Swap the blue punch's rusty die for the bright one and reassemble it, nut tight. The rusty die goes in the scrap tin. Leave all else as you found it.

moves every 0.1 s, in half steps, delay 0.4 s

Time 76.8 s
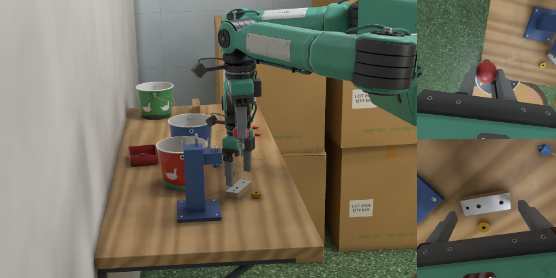C517 R517668689500600500544500590110e523574774 L514608604500600500495500600034e574554533

R502530498
R502538500
R502536500
R502524500
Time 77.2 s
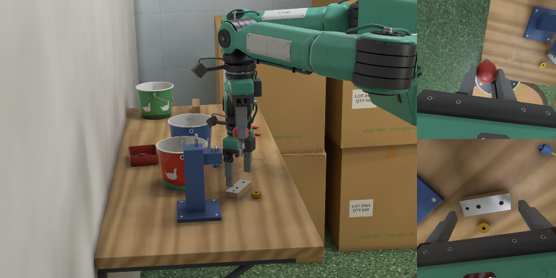C517 R517670689500600500544500590110e523575773 L514608604500600500495500600034e574554533

R502512502
hold
R502500500
R502498500500500500460
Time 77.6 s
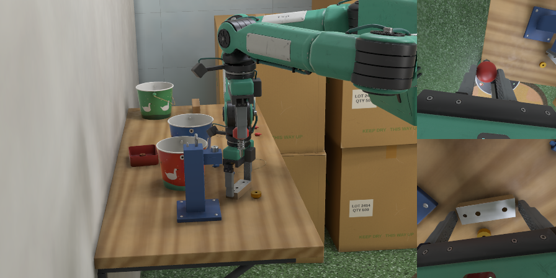C517 R517677688500600500544500590110e522579771 L514608604500600500495500600034e574554533

R502498500500500500460
R502498500500500500460
R502498500500500500490
R502498500500500500490
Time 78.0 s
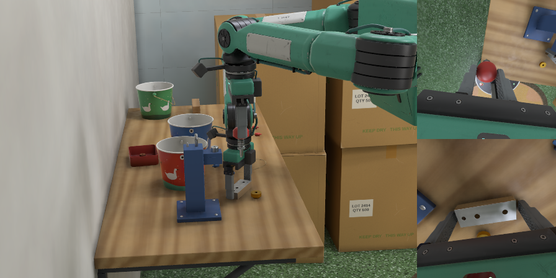C517 R517678688500600500544500590109e522580771 L514608604500600500495500600034e574554533

R502498500500500500490
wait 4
R502490500
R502480500
R502470500
R500460500500502500500e498476502
R495436492500516500500e496464498
R490412483500534500500
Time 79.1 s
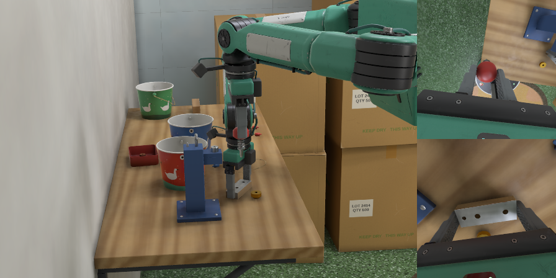C517 R517677688500600500544500590098e522579772 L514608604500600500495500600034e574554533

R486398475500554500500
R481392472500570500500
R479390468500578500500
R474392464500580500500e489454475
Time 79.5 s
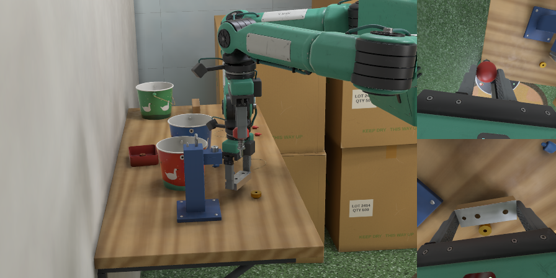C517 R516666687500600500551500586098e522572773 L514608604500600500495500600034e574554533

R472396459500578500500e487450467
R469398455500574500500e486452461
R463404449498550500500e485458453
R458414442498522500500
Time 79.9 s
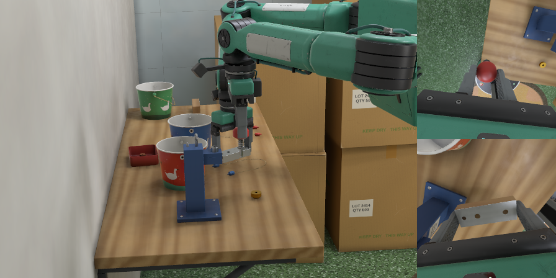C517 R512647682500600500583500556098e521566771 L514608604500600500495500600034e574554533

R451438434500506500500
R449468433
R456496444
R470514461
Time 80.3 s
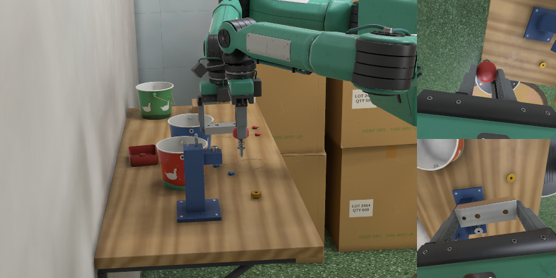C517 R504624671501600500600499507098e518554761 L514608604500600500495500600034e574554533

R486514483
hold
hold
hold
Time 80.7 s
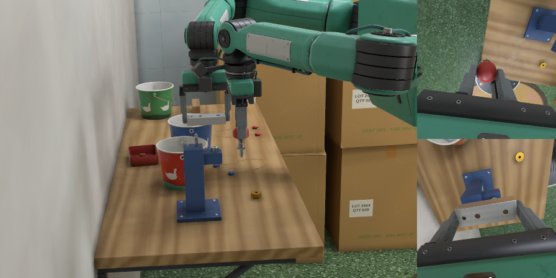C517 R493619658501600501600499506098e514553748 L514608604500600500495500600034e574554533

hold
R502498500
R502502500
R502508500
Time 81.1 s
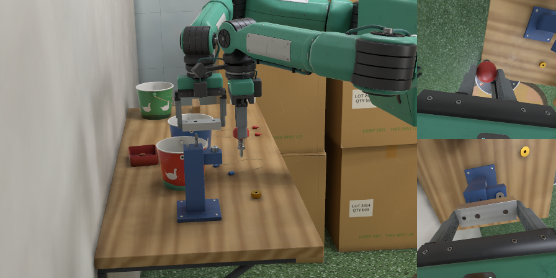C517 R492620657500600500600500506098e514554747 L514608604500600500495500600034e574554533

R502514502
R502512502
R502510500500502502500
R506506497502502504500
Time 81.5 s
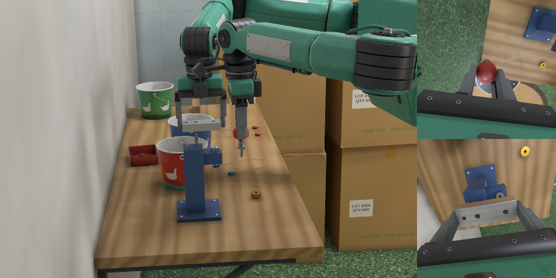C517 R492621657500600500600500506098e514555747 L514608604500600500495500600034e574554533

R506504497502500504500
hold
hold
R504498500
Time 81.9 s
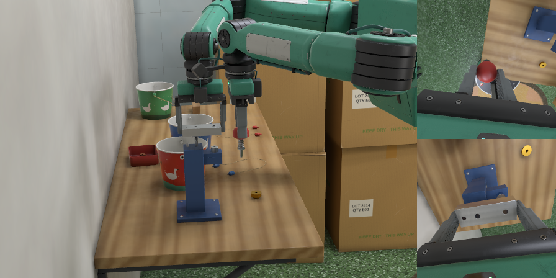C517 R492624656499600501600501505098e514556746 L514608604500600500495500600034e574554533

hold
R504502500502500502500
R504506500505500506500
R504512498505500506500
R504514498
R504514500498498498500
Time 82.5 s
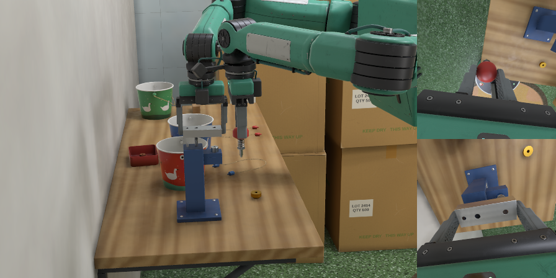C517 R492624656498600502600502505098e514555746 L514608604500600500495500600034e574554533

R504514500493498495500
R502514500493500493500
R502514502495500492500e498512502
R502512502
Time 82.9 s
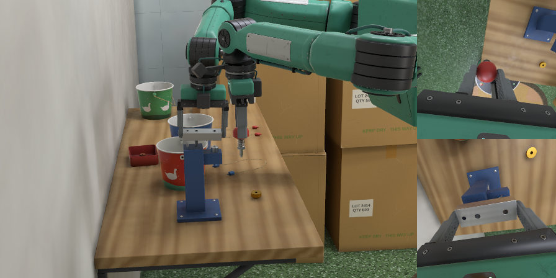C517 R492627657495600505600505505098e513556744 L514608604500600500495500600034e574554533

R502512502498500498500
R502510500
hold
hold
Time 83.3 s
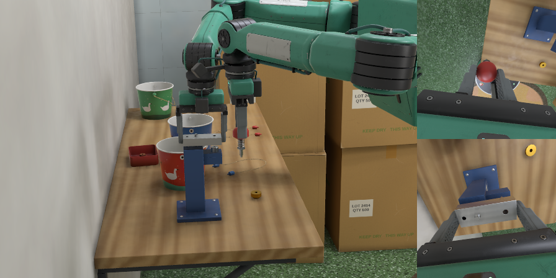C517 R492631657500600501600500506098e513558746 L514607604500600500495500600034e574553532

hold
R502504502500500500512
hold
hold
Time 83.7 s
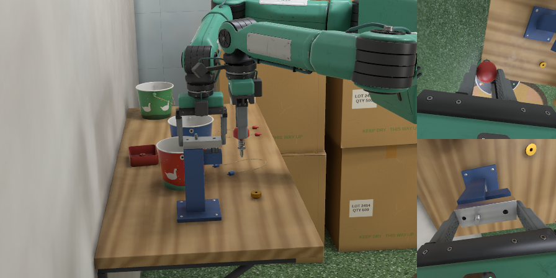C517 R492632657500600500600500505098e513559746 L514608604500600500495500600034e574553532

hold
R502490502
R502482502
R502470500
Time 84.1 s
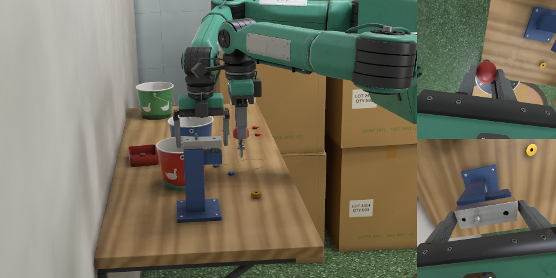C517 R492633657500600501600500505110e513559746 L514608604500600500495500600034e574554532

R502460500
R496464520500498500460
R485484556500496500460
R488510578500494500460
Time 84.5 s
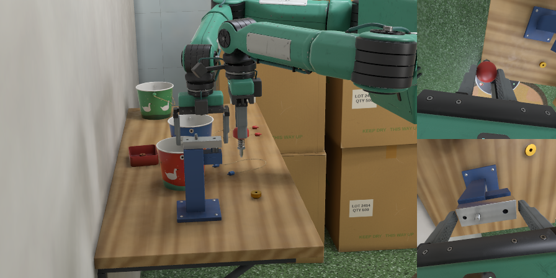C517 R492630657500600500600500505110e513558746 L514608604500600500495500600034e574553532

R510538581500490500468
R537560567500488500500
R557572549500488500500e514528545
R569576531500490500500
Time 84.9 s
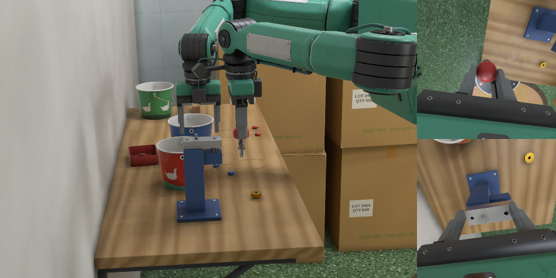C517 R490625664500600500600500507067e514556751 L514608604500600500495500600034e574553532

R577578523500490500500
R580578514500488500500
R579576508500488500500
R581576502502488500500
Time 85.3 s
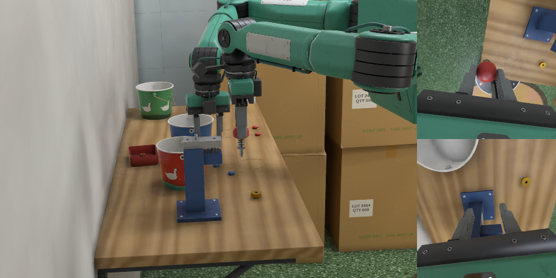C517 R498638676500600500599500516046e518561764 L514608604500600500495500600034e574553532

R580576500502488500500
R570564497500490500500e496536484
R554546497500494500500
R534526497500496500500
